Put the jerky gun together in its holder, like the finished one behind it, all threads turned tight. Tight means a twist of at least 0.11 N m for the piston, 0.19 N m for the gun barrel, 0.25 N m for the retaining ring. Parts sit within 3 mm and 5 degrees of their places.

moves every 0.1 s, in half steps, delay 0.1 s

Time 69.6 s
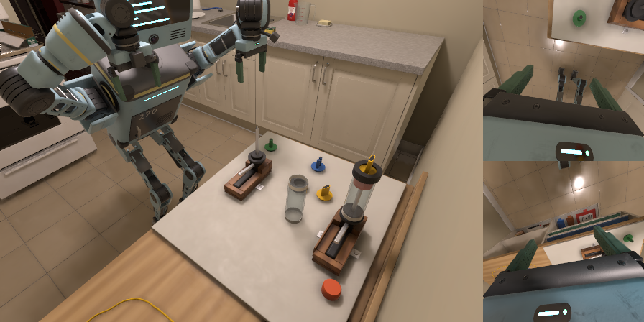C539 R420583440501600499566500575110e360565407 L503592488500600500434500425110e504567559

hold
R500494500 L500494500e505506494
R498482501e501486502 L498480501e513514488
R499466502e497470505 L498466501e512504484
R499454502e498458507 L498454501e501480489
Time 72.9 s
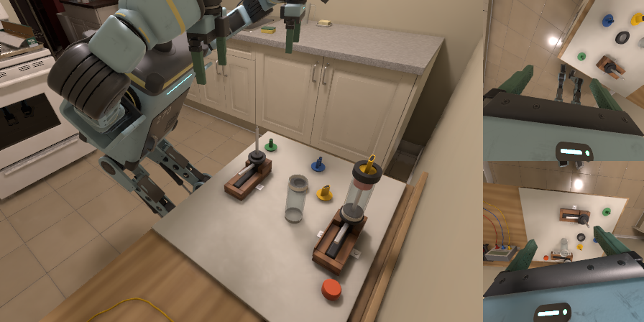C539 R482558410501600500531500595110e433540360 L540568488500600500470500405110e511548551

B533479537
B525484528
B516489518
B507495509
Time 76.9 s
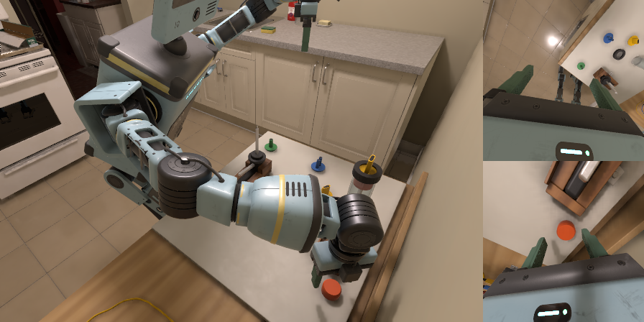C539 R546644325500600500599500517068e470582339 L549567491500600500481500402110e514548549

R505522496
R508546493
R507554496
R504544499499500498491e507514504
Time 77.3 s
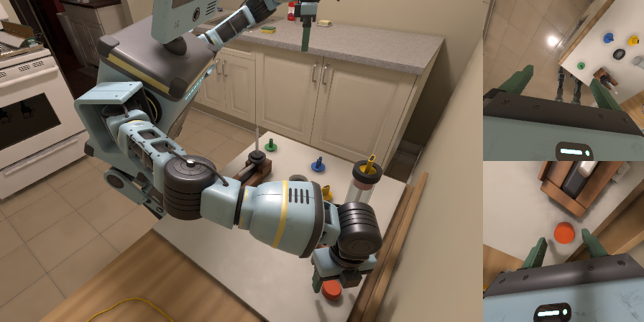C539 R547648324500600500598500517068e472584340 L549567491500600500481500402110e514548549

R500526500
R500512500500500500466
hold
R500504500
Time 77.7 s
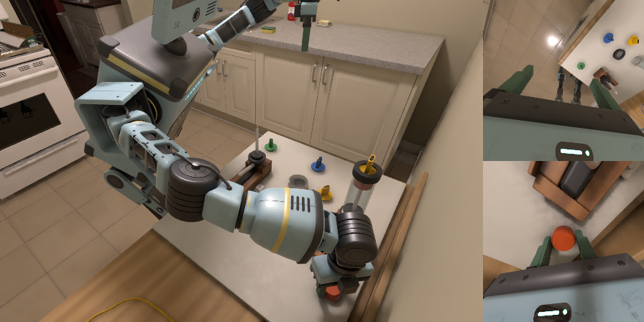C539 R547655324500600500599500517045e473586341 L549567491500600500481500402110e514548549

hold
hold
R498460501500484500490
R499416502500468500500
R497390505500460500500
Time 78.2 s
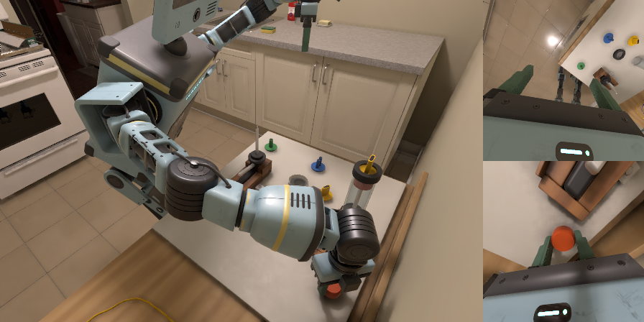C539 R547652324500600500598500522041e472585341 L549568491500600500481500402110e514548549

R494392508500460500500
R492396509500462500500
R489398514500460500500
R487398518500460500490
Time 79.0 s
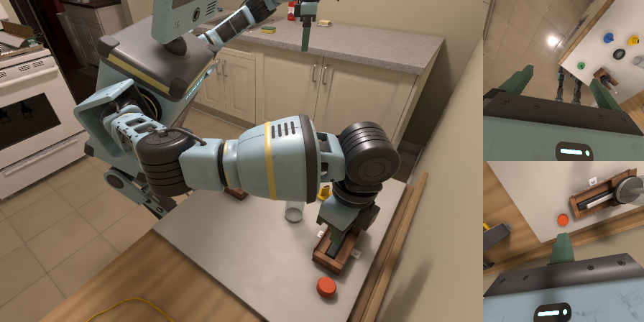C539 R543611329500600499572500569000e467568339 L549567491500600500481500402110e514548549

R502524493500516500540
R502548487500532500540
R502560485500538500540
R502560487500538500540
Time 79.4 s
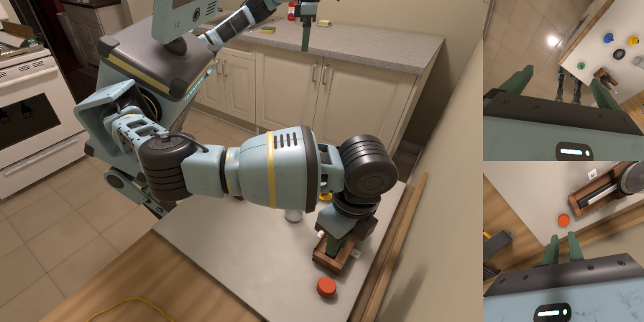C539 R543617328500600500582500558026e467570339 L549567491500600500481500402110e514548549

R504560491500538500535
R502560493500540500500
R501560496500540500500
R499560498500538500500
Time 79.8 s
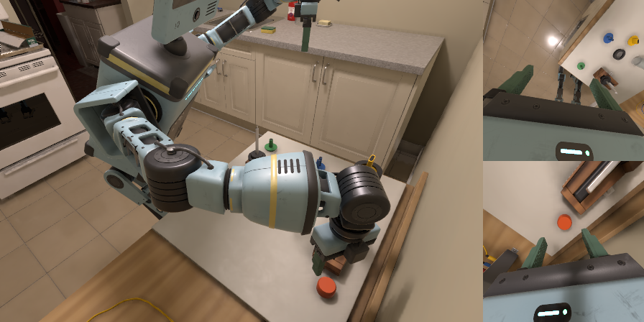C539 R544629326500600500594500535068e467575338 L549567491500600500481500402110e514548549

R499560498500538500500
R500556500500534500500
R500534500500522500500
R500512500
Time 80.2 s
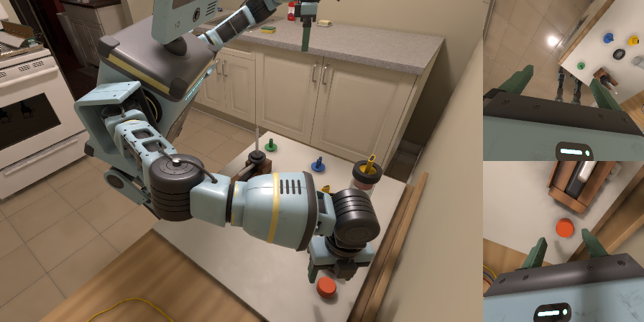C539 R544641325500600500600500508068e467581337 L549567491500600500481500402110e514548549

R500500500
hold
R500502500
R502522501
R505544503
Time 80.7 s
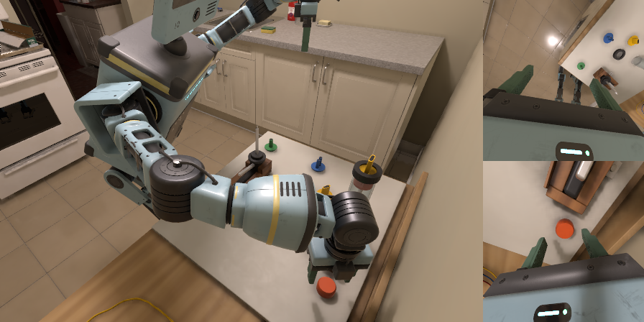C539 R544643325500600500600500504068e467582337 L549567491500600500481500402110e514548549

R504550501
R502542499500500500491
R500526500
R500512500499500498470
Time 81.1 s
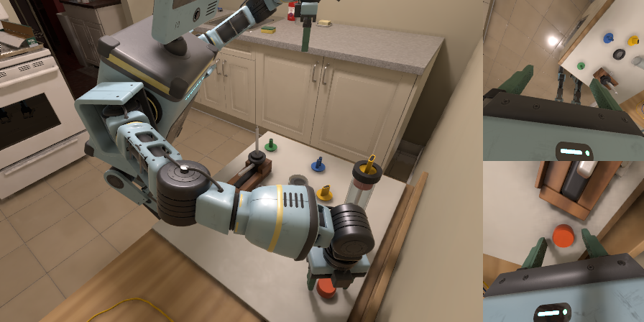C539 R545651326500600500600500505068e469586338 L549568491500600500481500402110e514548549

R500504500
R500504500
hold
hold
R500460500501480502490e501474502
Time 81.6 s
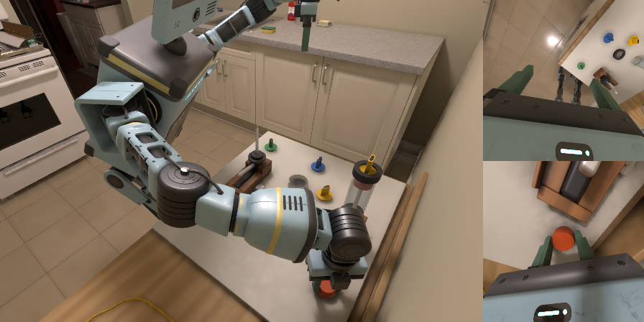C539 R545654326501600500600499504042e469587338 L549567491500600500481500402110e514548549

R500414500500462500500
R501388502500454500500
R498392501500454500500
R502392501500454500500
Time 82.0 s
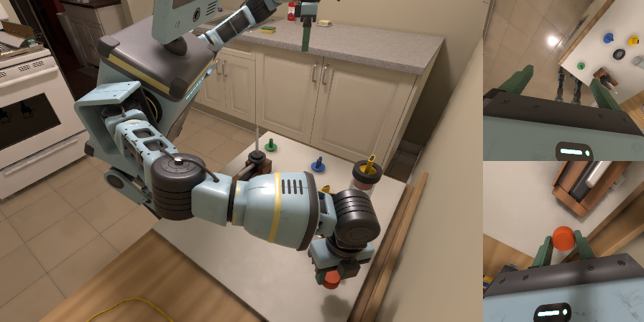C539 R545642326500600500597500522041e468579337 L549568491500600500481500402110e514548549

R502394499500454500500
R499394504500454500500
R496396509500454500500
R491400526501454502500
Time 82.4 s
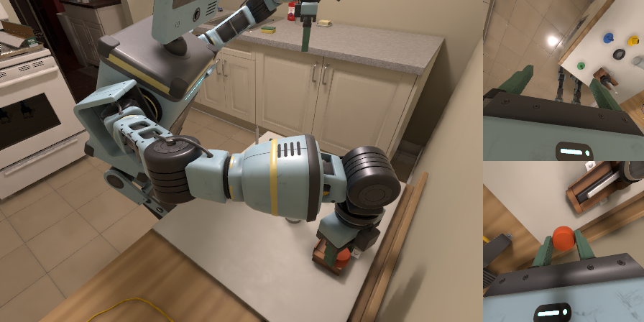C539 R545616326501600500582500558041e468571339 L549568491500600500481500402110e514548549

R484410544501454502500
R474434568500454500500e472466491
R466458585502456499500e466476483
R460480593502456499500e467486480
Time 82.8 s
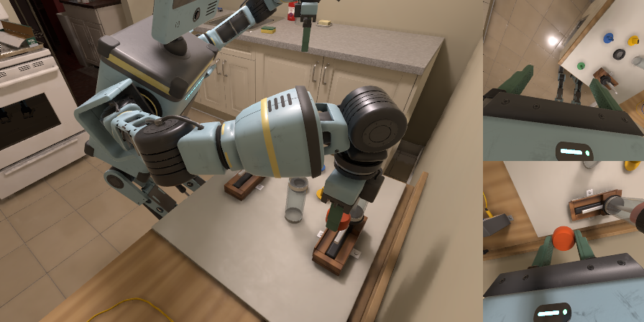C539 R541597335500600499557500582041e466562340 L549568491500600500481500402110e514548549

R462494599502454501500
R463500600501454502500
R461502601501454502500
R461502601502454499500
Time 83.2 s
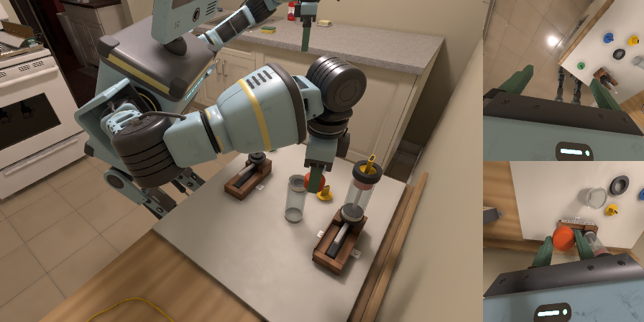C539 R534595353500600500530500595041e461560337 L549567491500600500481500402110e514548549

R461502601502456499500
R461502601502456501500e507490508
R461500601502454501500e513486515
R463500600502454501500e518488518
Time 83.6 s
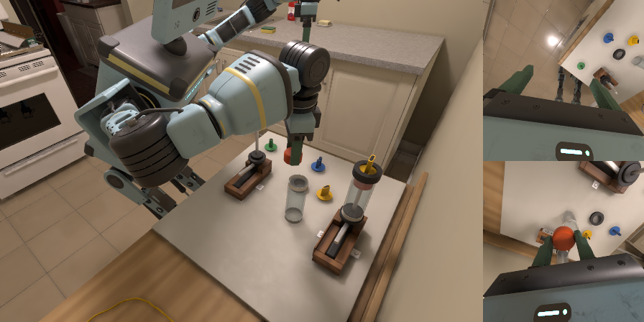C539 R525595377500600499493501600041e461559338 L549567491500600500481500402110e514548549

R463500600500454500500e526488524
R463500600500454500500e529486529
R461500601502456501500e533486534
R460500599502456501500e534486538
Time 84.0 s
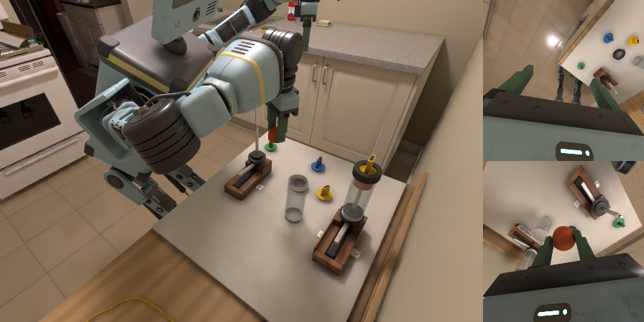C539 R518595397501600499463501593041e466556343 L549567491500600500481500402110e514548549

R462506599502454499500e538488543
R465520594500454500500e540494545
R470532582500458500500
R481524549500474500500
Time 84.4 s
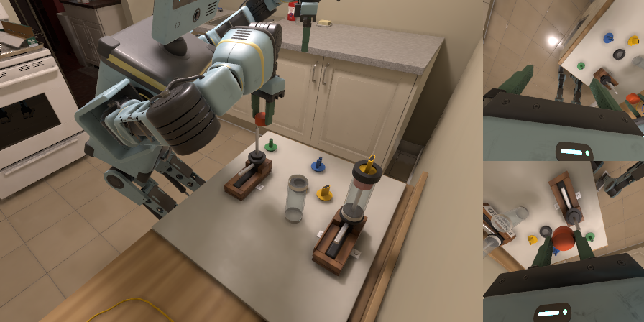C539 R509597420500600500431500572041e474554352 L549567491500600500481500402110e514548549

R492508517502490499500
hold
hold
R499514498
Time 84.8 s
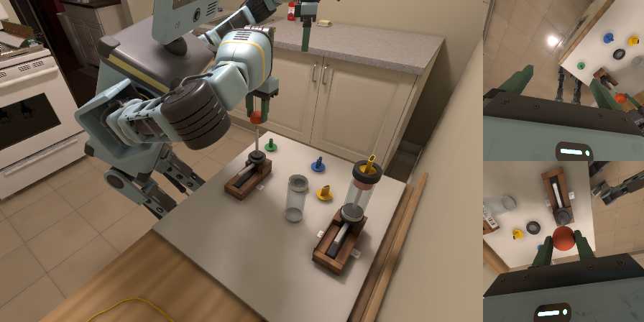C539 R506600427500600500423500563041e477555355 L549567491500600500481500402110e514548549

R499526498
R499526498
R499518498
R499514498
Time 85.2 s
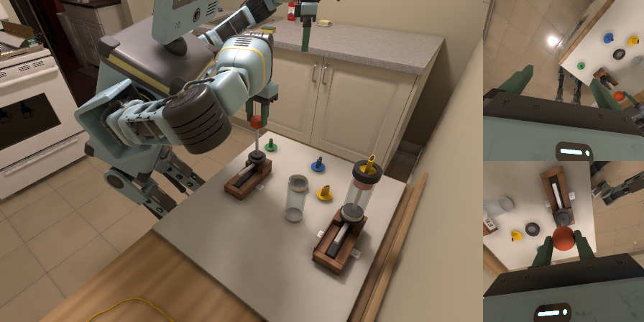C539 R506603427500600500423500564041e478557354 L549567491500600500481500402110e514548549

R500512500
R500508500
hold
hold
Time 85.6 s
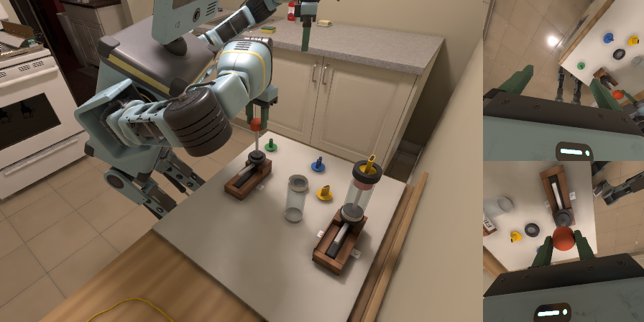C539 R506606427501600500423501564041e478558354 L549567491500600500481500402110e514548549

R500506500499546502500e496488501
R500506500499590502500
R500504500501610502500e488474503
R502504499501612502500
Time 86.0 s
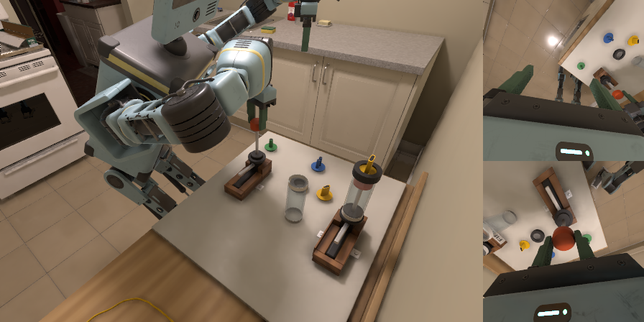C539 R506606427500600500447500585041e477555354 L549567491500600500481500402110e514548549

R502504499501612502500e487470506
R500504500498610501500
R500504500498612501500
R500502500498612501500e486470508
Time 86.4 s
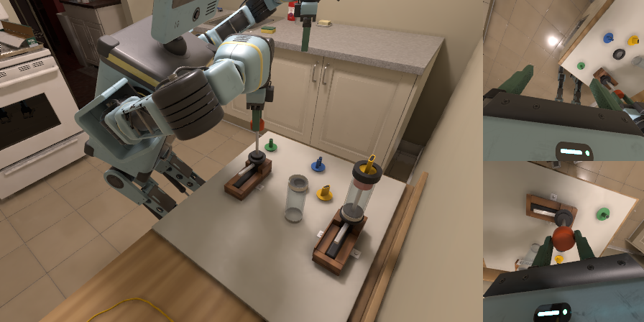C539 R506606427500600500525500597041e474549355 L549567491500600500481500402110e514548549

R500502500498612501500
R500502500498610501500e483466513
R500502500498610501500
R500502500498610501500e484466515
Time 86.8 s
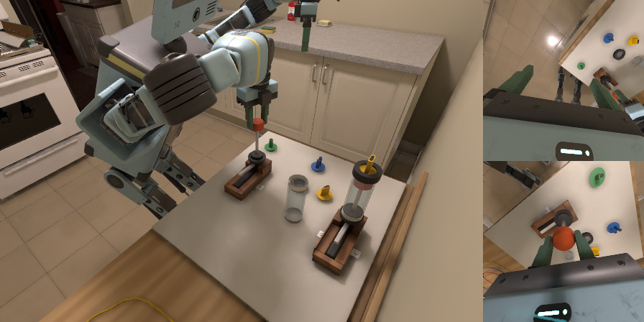C539 R506606427500600500588500548041e471543357 L549568491500600500481500402110e514548549

R500502500499608502500
R500502500499606502500e493486506
R500502500499604502500
R500502500499604502500e500500500
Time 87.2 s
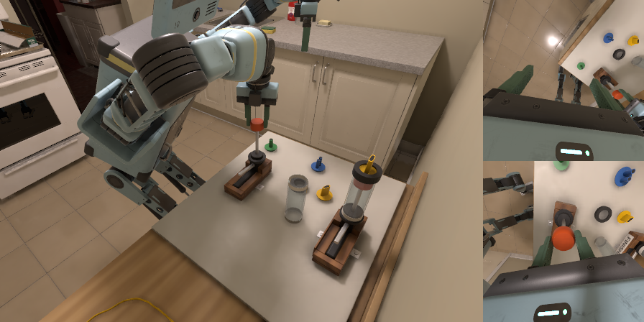C539 R506606427500600500595500470041e468537360 L549567491500600500481500402110e514548549

R498502501499606502500e502502499
R498502501500606500500e501502498
R498502501500604500500e501502498
R500502500501604502500e500500500
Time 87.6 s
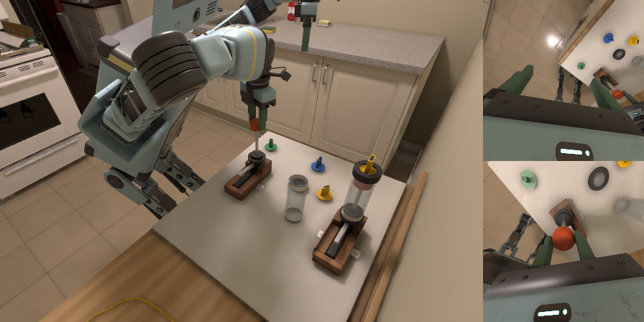C539 R506606427500600500547499412041e468537360 L549567491500600500481500402110e514548549

R500502500501606502500e502504499
R500502500501606502500e500500500
R500502500501604502500e502504499
R500502500498604501500e505508496
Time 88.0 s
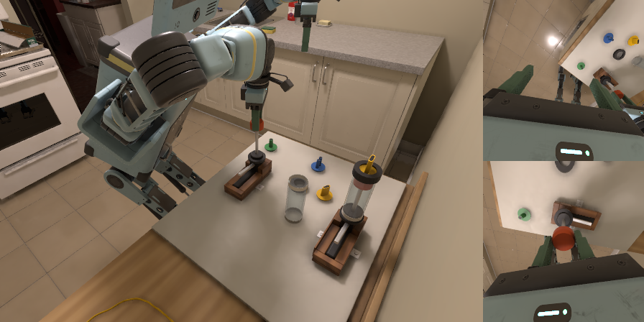C539 R506606426500600500471500404041e468536360 L549567491500600500481500402110e514548549

R500502500498606501500
R500502500498606501500e501498502
R500502500498606501500
R500502500499606502500
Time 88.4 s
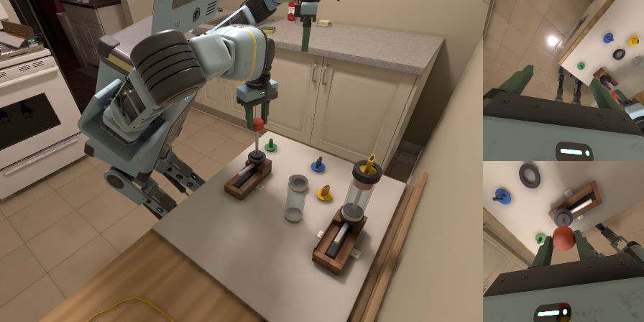C539 R506606427500600500412500452041e468536360 L549567491500600500481500402110e514548549

R498502501501592502500
R498502501500552500500
hold
hold
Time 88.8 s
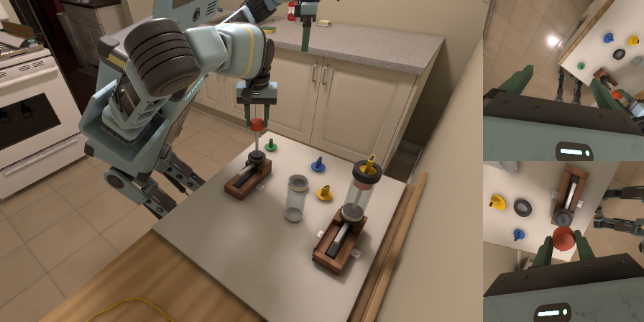C539 R506606426501600500401501512041e466533362 L549567491500600500481500402110e514548549

R500502500499452502513e534556473
R500502500499406502500e556598457
R501504498501390502500
R501502498502388499500
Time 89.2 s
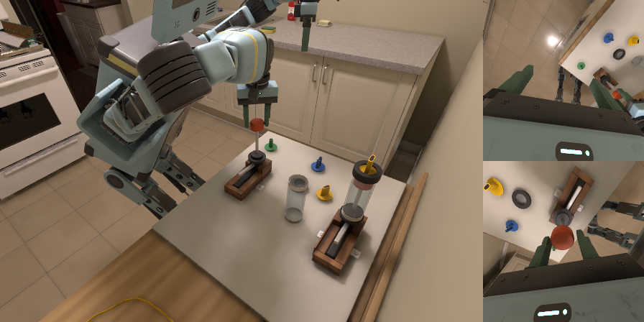C539 R506606427500600500402500479055e471543358 L549567491500600500481500402110e514548549

R500500500502386499500
R500498500500388500500
R502500499500388500500
R500500500502388499500
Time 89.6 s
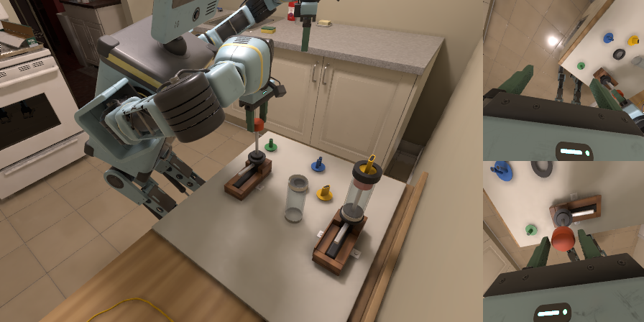C539 R506606427500600500450500414054e476552355 L549567491500600500481500402110e514548549

R500500500502390499500e510524497
R500500500500392500500e506514498
R500500500500390500500e507512502
R500502500500388500500
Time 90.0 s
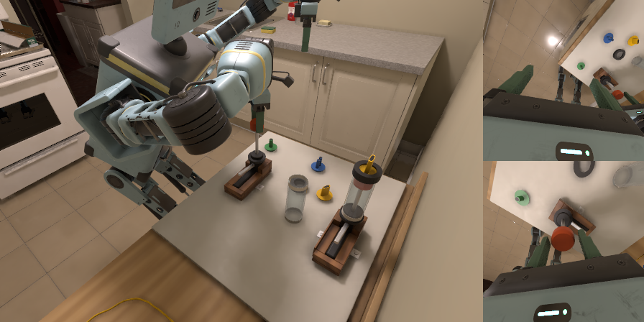C539 R506606426500600500528500404054e478557354 L549568491500600500481500402110e514548549

R500502500502388501500e508520498
R500500500502388501500
R500498500502388499500
R500502500500388500500
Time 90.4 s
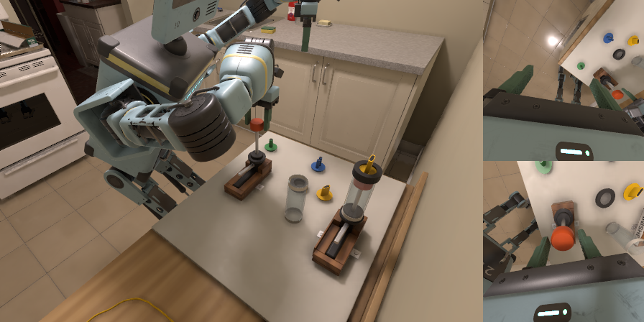C539 R506606427500600500590500456054e480561354 L549567491500600500481500402110e514548549

R500502500500388500500e508522500
R500500500502388499500
R500500500502388499500
R500500500500396500479
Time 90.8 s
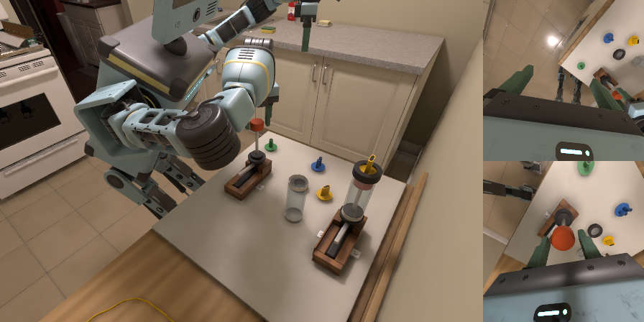C539 R506606427500600500593500537054e482567354 L549568491500600500481500402110e514548549

R500500500498470501500e502502501
R500500500498558501500
R500500500500604500500
R500500500500612500500e488474495
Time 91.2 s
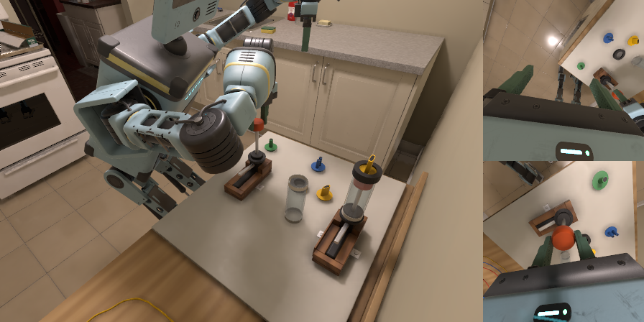C539 R506606427500600500583500556042e482568354 L549567491500600500481500402110e514548549

R500500500498612501500
R500500500498612501500
R500500500498614501500
R500500500500614500500e487472498
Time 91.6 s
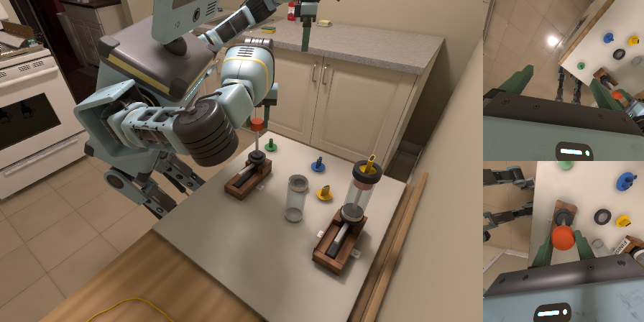C539 R506606427500600500597500477042e480563354 L549567491500600500481500402110e514548549

R500500500498612501500
R500500500498612501500
R500500500498612501500
R500500500498612501500e486468502
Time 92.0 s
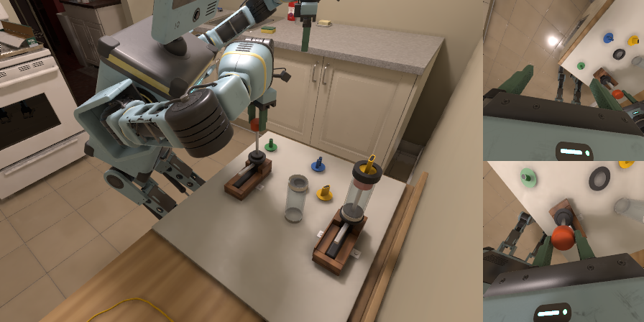C539 R506606427500600500557500418042e478558354 L549567491500600500481500402110e514548549

R500500500498612501500
R500500500498614501500
R500500500498614501500
R500500500498612501500e486468510
